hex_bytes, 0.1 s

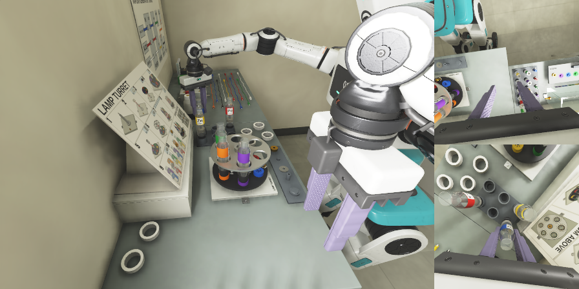R -100 418 854, 0 100 0, -83 0 -56, 37. L 154 301 198, 0 100 0, 8 0 -100, 60. Base. Camera 547, -3 58 81, 100 5 0

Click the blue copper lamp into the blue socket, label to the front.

8387D774080080179EFFF80080080080080080087F800800800
